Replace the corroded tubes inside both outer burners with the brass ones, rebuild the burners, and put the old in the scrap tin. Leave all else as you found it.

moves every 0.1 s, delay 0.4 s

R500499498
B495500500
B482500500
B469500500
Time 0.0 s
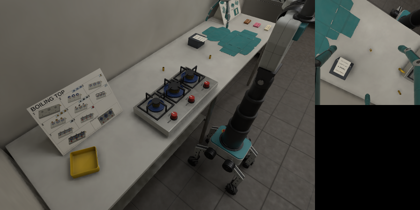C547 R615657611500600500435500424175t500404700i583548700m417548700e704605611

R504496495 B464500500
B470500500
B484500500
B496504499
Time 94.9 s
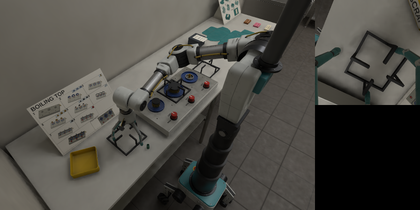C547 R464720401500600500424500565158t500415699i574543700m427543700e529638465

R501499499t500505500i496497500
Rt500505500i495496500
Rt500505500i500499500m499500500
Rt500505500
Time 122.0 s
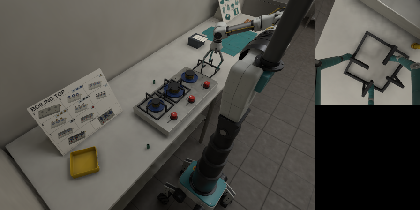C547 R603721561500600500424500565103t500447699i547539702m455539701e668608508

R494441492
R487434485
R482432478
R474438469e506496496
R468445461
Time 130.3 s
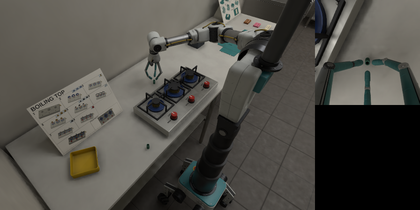C547 R495721524500600500424500565026t500481699i517510699m483510699e585633518

R500520498
R500515498
hold
hold
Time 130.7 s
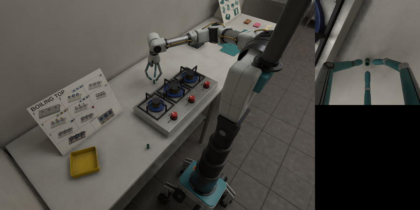C547 R495723524500600500424500565030t500479700i518511700m482511699e585634517

Rt500503500i497498500m502499500
Rt500506500i496497500m504498500
Ri495497500
Rt500506500i495498500m504497500
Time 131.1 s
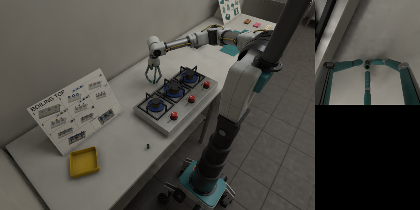C547 R495728524500600501424500565030t500479700i518511700m482511699e585636516

Rt500504500i496498500m504497500
hold
Rt500504499i496497499m503498499
Rt500508497i491495496m508496497
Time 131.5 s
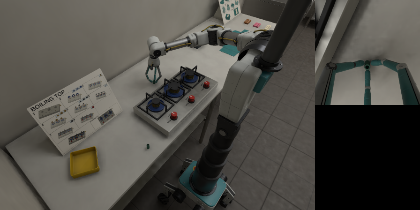C547 R495728524500600501424500565020t500484700i514508700m485509699e585636516

hold
Rt500505498i493496497m506496498
Rt500505498i493495497m507496497
Rt500506498i491494497m509495497
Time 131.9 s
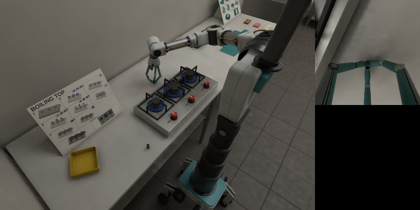C547 R495728524500600501424500565013t500488700i511507700m488507699e585636516

Rt500507498
Ri490494496m510495496
Rt500508498i489494496m510494496
R500497499
